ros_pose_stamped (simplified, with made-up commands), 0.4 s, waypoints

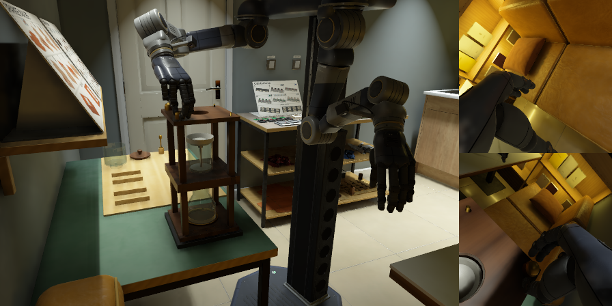R 524 102 385, 0 0 -100, -5 100 0, 33, tips 15 23 124, 24 70 125, 6 71 125, -10 40 66, -21 39 59. L 224 481 237, 0 0 -100, -70 -72 0, 96, tips 15 12 123, 21 -106 124, 4 -106 125, -13 -107 122, -28 -104 102. Base. Camera 853 857 547, -51 -80 -32, -85 53 0
right_pose: {position: {x: 0.5236, y: 0.1019, z: 0.3853}, orientation: {x: 0.026, y: -1.000, z: 0.001, w: 0.002}}
right_gripper: {position: 0.0328}
right_thumb: {thumb_x: 0.0146, thumb_y: 0.0227, thumb_z: 0.1239}
right_index: {index_x: 0.0238, index_y: 0.0704, index_z: 0.1249}
right_middle: {middle_x: 0.0065, middle_y: 0.0705, middle_z: 0.1254}
right_ring: {ring_x: -0.0098, ring_y: 0.0404, ring_z: 0.0660}
right_little: {little_x: -0.0214, little_y: 0.0392, little_z: 0.0594}
left_pose: {position: {x: 0.2235, y: 0.4812, z: 0.2367}, orientation: {x: -0.927, y: 0.376, z: 0.001, w: 0.001}}
left_gripper: {position: 0.0960}
left_thumb: {thumb_x: 0.0150, thumb_y: 0.0120, thumb_z: 0.1231}
left_index: {index_x: 0.0211, index_y: -0.1057, index_z: 0.1242}
left_middle: {middle_x: 0.0040, middle_y: -0.1062, middle_z: 0.1253}
left_ring: {ring_x: -0.0126, ring_y: -0.1069, ring_z: 0.1215}
left_little: {little_x: -0.0282, little_y: -0.1044, little_z: 0.1022}
base: {forward: 0.0000, left: 0.0000, turn_left: 0.000}

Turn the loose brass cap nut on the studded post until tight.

right_pose: {position: {x: 0.5232, y: 0.1038, z: 0.3841}, orientation: {x: 0.098, y: -0.995, z: 0.000, w: -0.001}}
right_gripper: {position: 0.0332}
right_thumb: {thumb_x: 0.0148, thumb_y: 0.0234, thumb_z: 0.1242}
right_index: {index_x: 0.0238, index_y: 0.0705, index_z: 0.1249}
right_ring: {ring_x: -0.0099, ring_y: 0.0405, ring_z: 0.0655}
right_little: {little_x: -0.0212, little_y: 0.0394, little_z: 0.0594}
left_pose: {position: {x: 0.2234, y: 0.4811, z: 0.2368}, orientation: {x: -0.926, y: 0.379, z: 0.003, w: -0.001}}
base: {forward: 0.0004, left: 0.0006, turn_left: 0.000}
